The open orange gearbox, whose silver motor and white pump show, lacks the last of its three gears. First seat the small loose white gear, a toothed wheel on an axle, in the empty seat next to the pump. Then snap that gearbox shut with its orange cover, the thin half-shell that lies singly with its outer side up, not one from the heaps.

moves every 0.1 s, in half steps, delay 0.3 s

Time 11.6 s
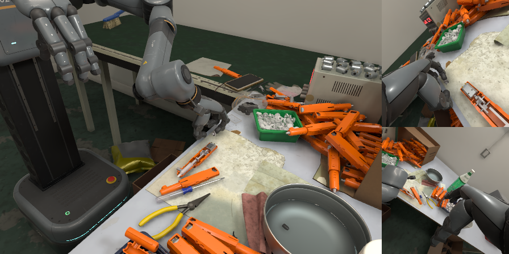C535 R449538351499600501582501442096t517487622i529606623m506607625r482607621e354533337 L514607396502600501422502437014t517475607i526432609m506456575r487460567e475539467

L500498500
L500496500
L501496503
L503496503
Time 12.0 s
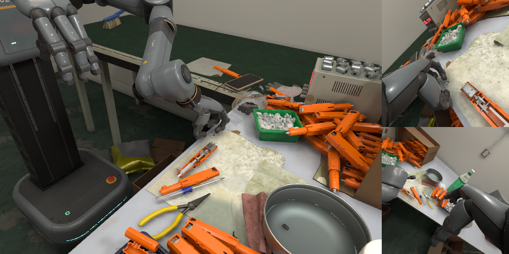C535 R449538351499600501582501442096t517487622i529606624m506607625r482607621e354533337 L514607396502600501422502437014t517475607i526432609m506456575r487460567e475539467

L507498504
L511500506
L511500506
L507500504
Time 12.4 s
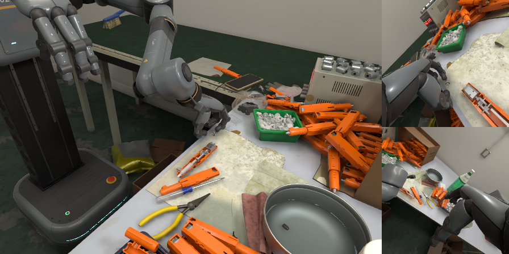C535 R449538351499600501582501442096t517487622i529606624m506607625r482607621e354533337 L515606397502600501422502437014t517475607i526432609m506456575r487460567e475539468

hold
hold
hold
L502504501499504502500
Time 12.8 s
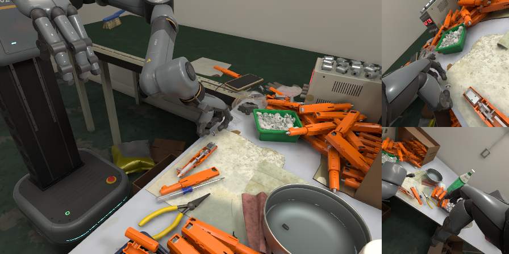C535 R449538351499600501582501442096t517487622i529606624m506607625r482607621e354533337 L516606398502600501422502437014t517475607i526432609m506456575r487460567e475539469

L502506501499510502500
L502508501499508502500
L500508500
L501508498
L501508498
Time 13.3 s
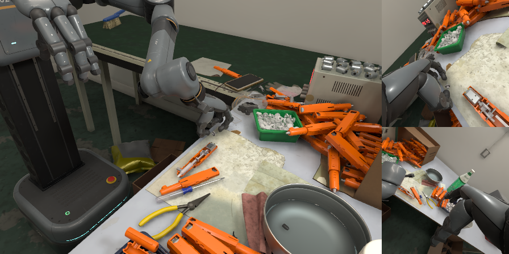C535 R449538351499600501582501442096t517487622i529606624m506607625r482607621e354533337 L517607398501600500420501441014t517475607i526432609m506456575r487460567e476539470

hold
hold
hold
Lt500499500i500501500
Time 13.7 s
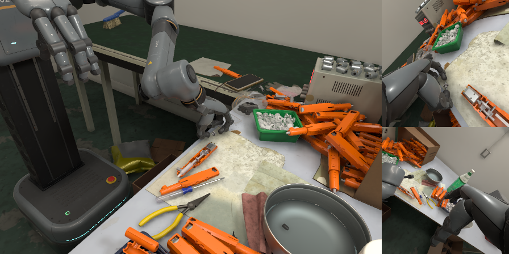C535 R449538351499600501582501442096t517487622i529606624m506607625r482607621e354533337 L517609398501600500419501441014t517475607i526432609m506456575r487460567e475540470

Lt500498499i500502499m500500498r500500498
Lt500499500i500501500m500501500r500501500
Lt500498500i500502500m500500499r500500499
Li500501500m500500498r500500498
Lt500499500m500500501r500500501
Li500499500
Li500501500r500500502
hold
Li500501500
L500502500t500499500i500501500m500500499r500500499
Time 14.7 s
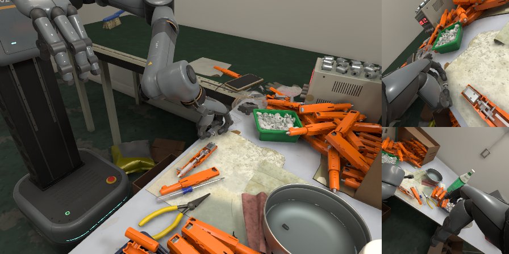C535 R449538351499600501582501442096t517487622i529606624m506607625r482607621e354533337 L517609398501600500419501441010t517473607i526435609m506457575r487460567e476540470

Lm500499500r500499500
Li500501500r500500499
Lt500498500i500502500m500500498r500500498
Lm500500497r500500497
hold
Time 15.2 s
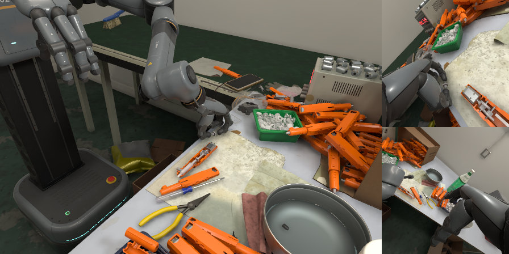C535 R449538351499600501582501442096t517487622i529606623m506607625r482607621e354533337 L517609398501600500419501441010t518472607i526436609m506456575r487459566e475540470

L500500500m500500497r500500498
L500492500
L500482500
L499476497500502500500
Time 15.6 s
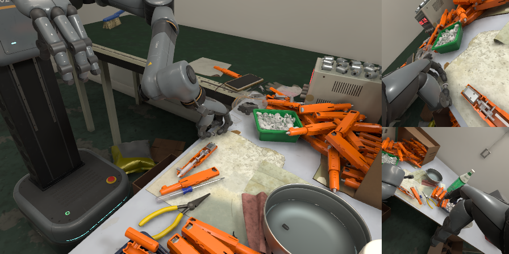C535 R449538351499600501582501442096t517487622i529606624m506607625r482607621e354533337 L517609398501600500419501441008t517472607i525437609m506456572r487460563e475540470

L497476495500506500500t500501500i500499500m500500505r500500504e504480506
L497482490501516498500
L498490489501522498500
L496496492498516499500i500499500m500500501
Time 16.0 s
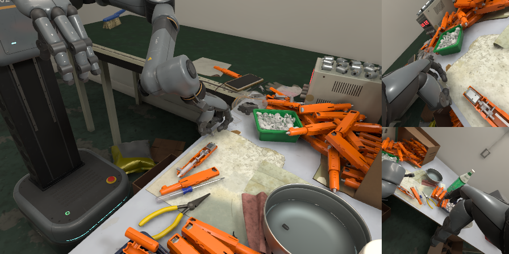C535 R449538351499600501582501442096t517487622i529606624m506607625r482607621e354533337 L517605397501600500418501443007t518471607i525437609m506456571r487460563e476537470

hold
L500500500500500500500
hold
hold
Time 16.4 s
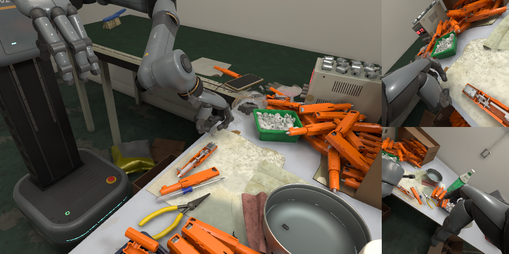C535 R449538351499600501582501442096t517487622i529606624m506607625r482607621e354533337 L516603396502600499412501452009t517472607i525436609m506456575r487460567e477536472

L493502502500492500500t500503500i500496500
L489506502500482500500
L489508502502482501500
L489508501502486501500
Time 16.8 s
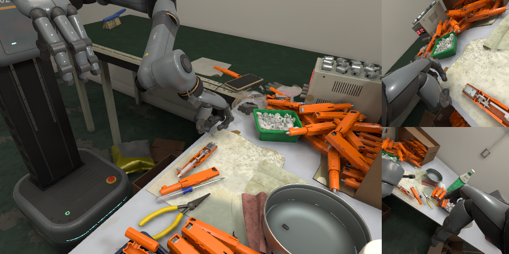C535 R449538351499600501582501442096t517487622i529606624m506607625r482607621e354533337 L515603396502600500414502450010t517472607i526435609m506456575r487460567e477536471

L496508501
L497508501500496500500
L501506503t500501500
L502506501
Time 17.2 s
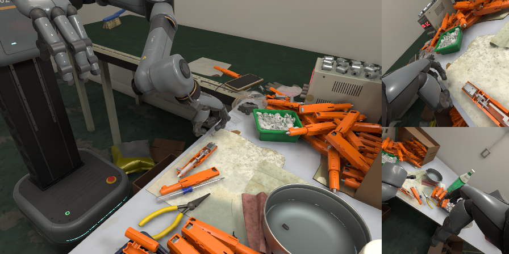C535 R449538351499600501582501442096t517487622i529606623m506607625r482607621e354533337 L514605396502600501419502441013t517474607i526432609m506456575r487460567e475538469

L504506501
hold
L501504503
L501504503
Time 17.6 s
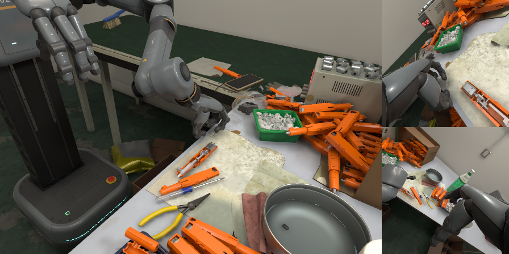C535 R449538351499600501582501442096t517487622i529606624m506607625r482607621e354533337 L514607396502600501420502440014t517475607i526432609m506456575r487460567e475539468

hold
hold
L500498500
hold
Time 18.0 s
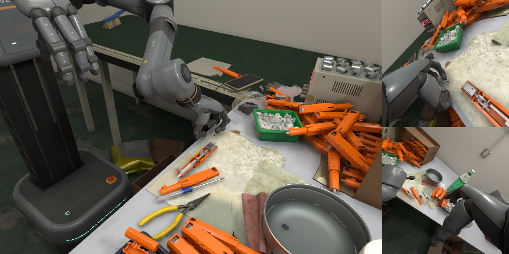C535 R449538351499600501582501442096t517487622i529606623m506607625r482607621e354533337 L514607397502600501420502440014t517475607i526432609m506456575r487460567e475539469

L500496500
hold
L500496500
L502496501
L506498502
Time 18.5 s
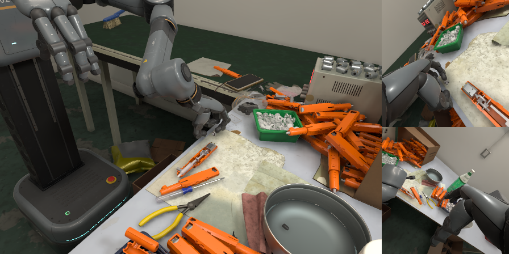C535 R449538351499600501582501442096t517487622i529606623m506607625r482607621e354533337 L514607396502600501420502440014t517475607i526432609m506456575r487460567e475539469

L507500504
L509500505
L511500506
hold
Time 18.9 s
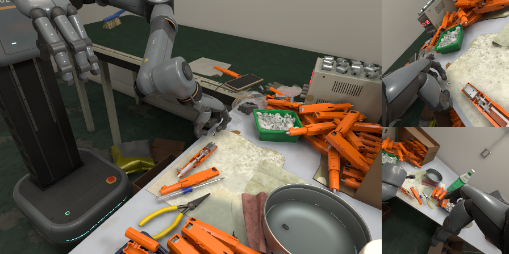C535 R449538351499600501582501442096t517487622i529606623m506607625r482607621e354533337 L515606397502600501420502440014t517475607i526432609m506456575r487460567e476539469

L502500501
hold
hold
L500504500i500501500
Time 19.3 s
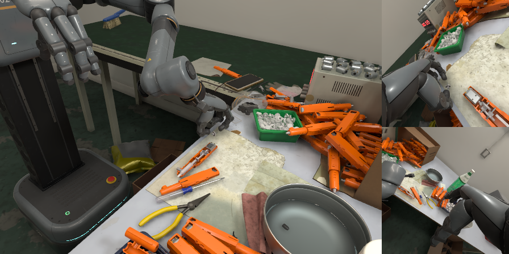C535 R449538351499600501582501442096t517487622i529606624m506607625r482607621e354533337 L517606398502600501420502440014t517475607i526432609m506456575r487460567e476539470

L500506500500502500500t500498499i500502499m500500498r500500498
L500506500t500498500i500502500m500501500r500501500
L500506500t500499500i500501500m500501500r500501500
L500506500t500499500i500501500m500500498r500500499
L500504500499500502500t500501500m500499500r500499500
L500502500t500499500i500502500m500499499r500499499
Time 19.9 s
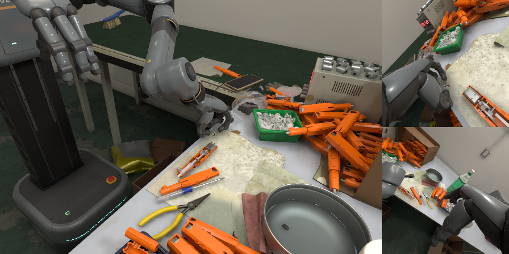C535 R449538351499600501582501442096t517487622i529606623m506607625r482607621e354533337 L517607398502600501419502441012t517474607i526434609m506457574r487460566e476539470

Lt500499501m500500502r500500501
Lt500499500i500501500m500500501
Lt500499500
hold
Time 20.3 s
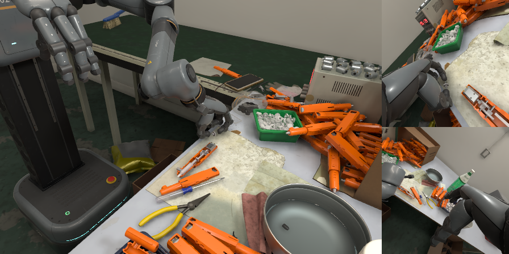C535 R449538351499600501582501442096t517487622i529606624m506607625r482607621e354533337 L517608398501600500419501441010t517473608i526436609m506456574r487460566e476540470

hold
L502500501
L502500501500498500500
hold
L498500499500498500500
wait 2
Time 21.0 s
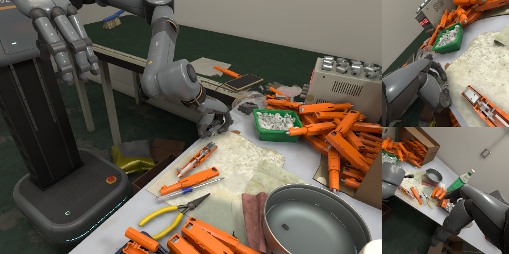C535 R449538351499600501582501442096t517487622i529606624m506607625r482607621e354533337 L517608398501600500420501440009t518472607i526436608m506456575r487460566e475540469

L501500503500498500500
L501500504500496500500
hold
hold
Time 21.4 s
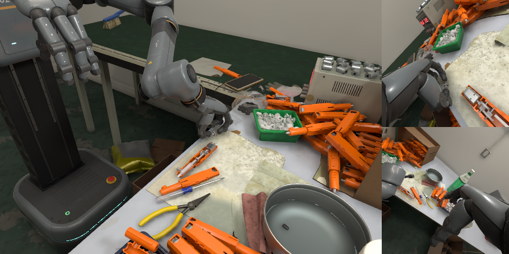C535 R449538351499600501582501442096t517487622i529606623m506607625r482607621e354533337 L517608398501600500420501440009t518472607i526436608m506456575r487460566e475540469

hold
Lt500498500i500501500
Li500502500m500500499r500500499
Lt500499500m500500501r500500501
Li500501500m500501500
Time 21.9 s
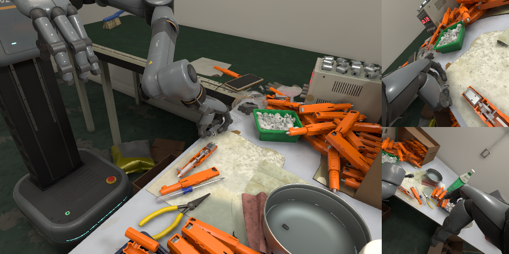C535 R449538351499600501582501442096t517487622i529606623m506607625r482607621e354533337 L517608398501600500421501438009t518472607i526436608m506456575r487460566e475540469

Lt500499499i500501499m500500498r500500498
Lt500498499m500500497
Li500501500m500500497r500500497
Lt500499500i500501500m500500497r500500497
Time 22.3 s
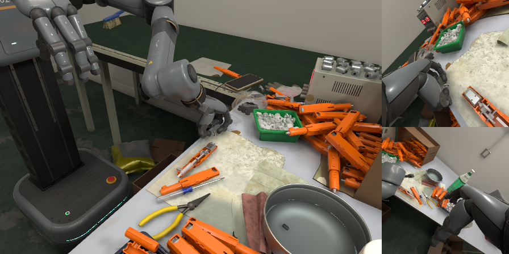C535 R449538351499600501582501442096t517487622i529606624m506607625r482607621e354533337 L517608398501600500421501438007t517471607i525437608m506457574r487460567e475540469

Lm500500497
Lt500500501i500500501m500500504r500500503
Li500501500m500500504
Li500500501
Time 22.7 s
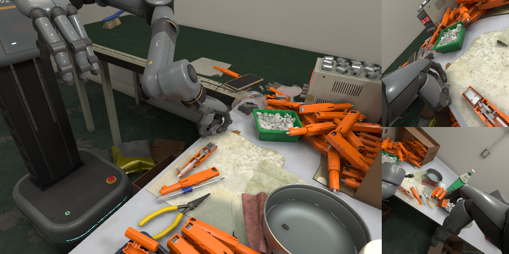C535 R449538351499600501582501442096t517487622i529606624m506607625r482607621e354533337 L517608398501600500421501438005t518469607i525438608m506456570r487460562e475540469

Lt500503500i500497500
Lt500505500i501494500m500500501
Lt500506500i501494500
hold
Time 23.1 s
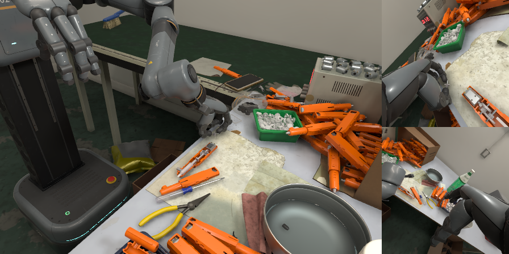C535 R449538351499600501582501442096t517487622i529606624m506607625r482607621e354533337 L517608398501600500421501438006t517470607i525438609m506456574r487460566e475540469

hold
hold
hold
L500484500
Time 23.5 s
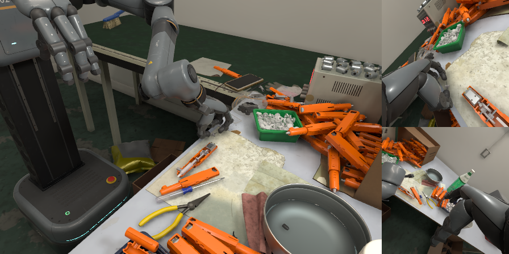C535 R449538351499600501582501442096t517487622i529606624m506607625r482607621e354533337 L517608398501600500421501438015t517476607i526432609m506456575r487460566e475540469

L500470500500502500500
L500474500503514499500e509478511
L500486500506528496500
L503494499506534496500
L501498498508536496500
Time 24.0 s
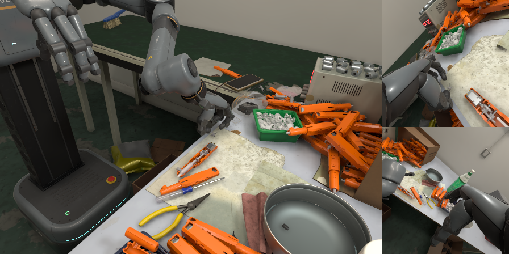C535 R449538351499600501582501442096t517487622i529606623m506607625r482607621e354533337 L517604398501600501419502442015t517476607i526432609m506456575r487460566e476537471

L501500498508536496500
L501498498506536496500
L499500497506536496500
L501500498505536497500e509484524
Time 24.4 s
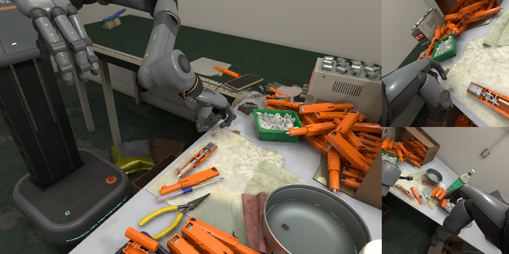C535 R449538351499600501582501442096t517487622i529606624m506607625r482607621e354533337 L517603398506600506406507466015t517476607i526432609m506456575r487460566e479535475

L501500498507536498500
L501498498508536496500
L500498500506536496500
L500498500506536496500
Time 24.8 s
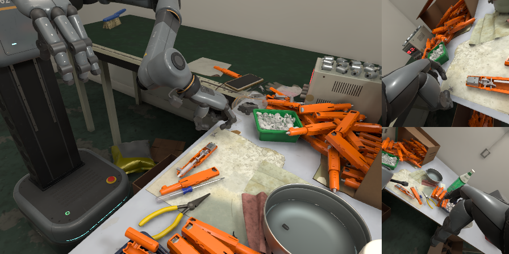C535 R449538351499600501582501442096t517487622i529606624m506607625r482607621e354533337 L517603397510599508401511494015t517476607i526432609m506456575r487460566e480532480

L500500500506534496500
L501500498505536497500e506484521
L501500498505536497500
L500498500506536496500
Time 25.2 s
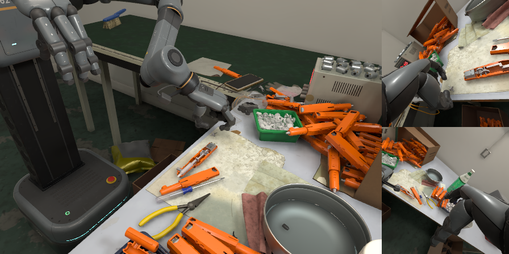C535 R449538351499600501582501442096t517487622i529606624m506607625r482607621e354533337 L518603397516598510403514522015t517476607i526432609m506456575r487460566e482530486

L500502500508536496500
L501500498508534496500
L500498500506534496500
L500498500505536497500
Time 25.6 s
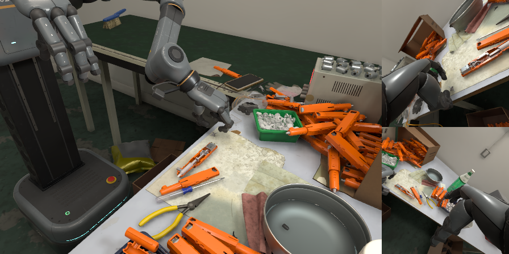C535 R449539351499600501582501442096t517487622i529606623m506607625r482607621e354533337 L518603397522597510414514549015t517476607i526432609m506456575r487460566e482527491

L502500501505536497500
L500500500506536496500e501482517
L500500500508536496500
L501500498507536498500
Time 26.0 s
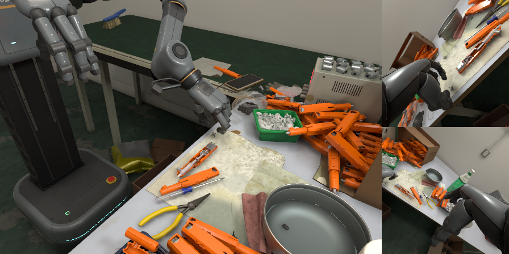C535 R449538351499600501582501442096t517487622i529606624m506607625r482607621e354533337 L518602397527596508430514571015t517476607i526432609m506456575r487460566e483526496

L501502498505536497500
L500504500506536496500
L502506501506536496500
L501506498505532497500
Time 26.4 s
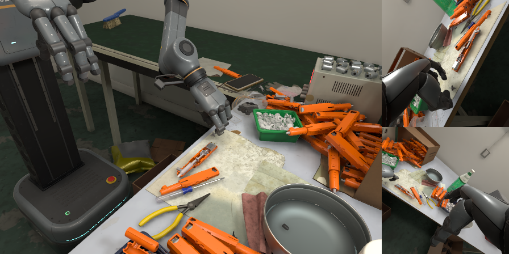C535 R449538351499600501582501442096t517487622i529606623m506607625r482607621e354533337 L518603396531595504453511588015t517476607i526432609m506456575r487460566e483523499

L500502500503520499500
hold
L500500500
hold
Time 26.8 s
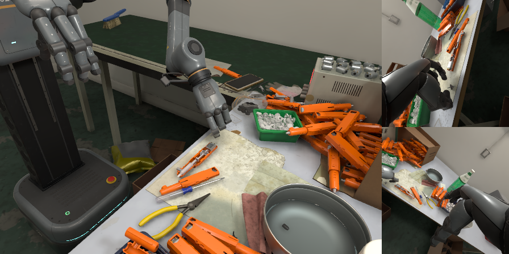C535 R449538351499600501582501442096t517487622i529606624m506607625r482607621e354533337 L518604396534594500475509596015t517476607i526432609m506456575r487460566e483521500

L500502500t500497500i500503500
L499504502502498501500t500499500i500501500
L499506502t500497499i500503499m500500498r500500499
L497508501500498500500t500497500i500503500m500499500r500500501
L497510501500496500500t500499500i500502500m500499500r500499500
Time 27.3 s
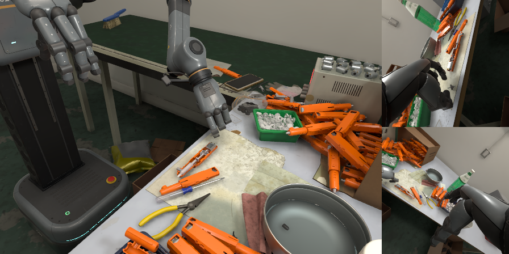C535 R449538351499600501582501442096t517487622i529606623m506607625r482607621e354533337 L518604396534594500475509596013t517475607i526433609m506456575r487460566e483521500

L499508502500496500500m500500501r500500501
L499508502i500501500
L499504502500498500500t500498499i500503499m500501498r500500499
Lt500500501i500501500m500501500r500500499
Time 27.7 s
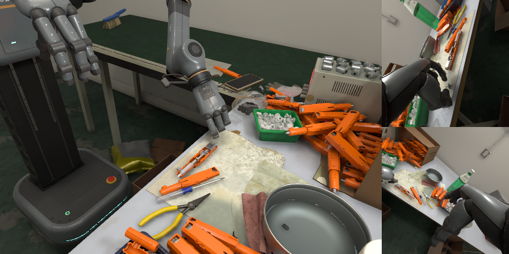C535 R449538351499600501582501442096t517487622i529606624m506607625r482607621e354533337 L518606397534594502472508596010t517472607i526436609m506456574r487459566e483523500

Lt500497499i500502499m500500499
Lt500499501i500498501m500500501r500500501
L500500500
L500504500
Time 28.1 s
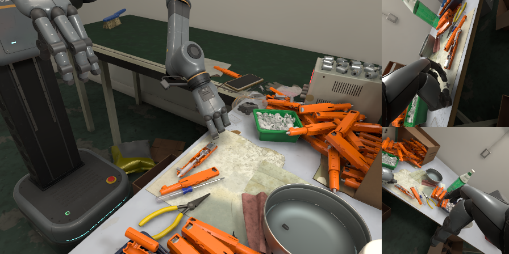C535 R449538351499600501582501442096t517487622i529606623m506607625r482607621e354533337 L518606397534594502471508595007t517471607i525438608m506456574r487460566e483523500

L500506500
L500506500
L500506500
hold
hold
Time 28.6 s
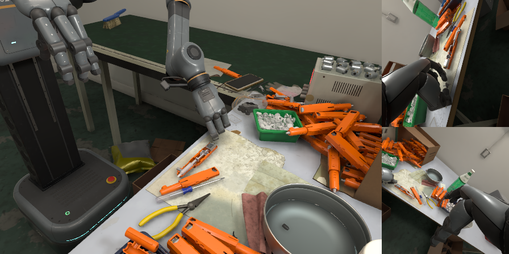C535 R449538351499600501582501442096t517487622i529606624m506607625r482607621e354533337 L518607397534594502471508595008t517471608i526436609m506457575r487460567e483524500

hold
Lt500495500i500505500
hold
Li500505500
Li500505500
Lt500498500i500503500
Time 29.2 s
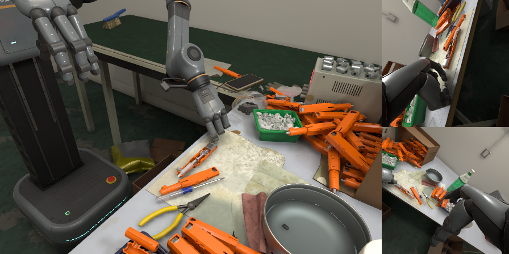C535 R449538351499600501582501442096t517487622i529606624m506607625r482607621e354533337 L518608397534594502471508595004t517469608i525438609m506457575r487460567e483524500

Lt500501499i500502499r500500499
Lt501499498i500502498m500500497r500500497
hold
Lt501496499i500504499m500500497r500500497
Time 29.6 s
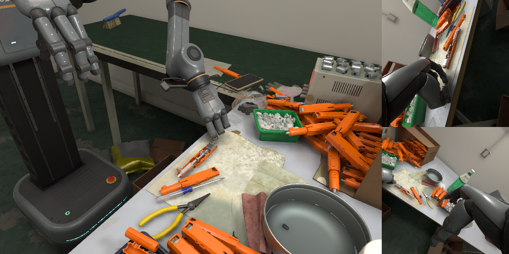C535 R449538351499600501582501442096t517487622i529606623m506607625r482607621e354533337 L518608397534594502471508595000t517466608i525442610m506457575r487460567e483524500

Lt500496499m500500497r500500497
Lm500500497r500500497
Lt500498499i500503498m500500497r500500497
Li500503498r500499498
